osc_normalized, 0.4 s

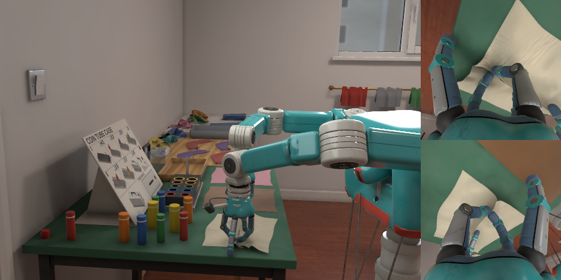R 516 -47 49, -1 1 -100, -91 41 1, 0, tips 0 -10 120, 75 0 122, 0 1 118, -75 0 122. L 550 135 11, -1 0 -100, 92 -40 -1, 0, tips 0 10 120, 76 0 121, 0 -2 118, -77 0 121. Base. Camera 715 1148 481, -8 -98 -19, -100 8 1

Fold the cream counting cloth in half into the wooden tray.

[-0.001, 0.001, 0.015, 0.000, 0.000, 0.000, 1.00, 0.000, 0.000, 0.000, 0.000, 0.000, 0.000, 0.000, 0.000, 0.000, 0.000, 0.000, 0.000, 0.000, -0.001, 0.037, 0.000, 0.000, 0.000, 1.00, 0.000, -0.007, 0.001, 0.000, 0.000, 0.000, 0.000, 0.000, 0.000, 0.010, 0.000, 0.000, 0.000, 0.000, 0.000]
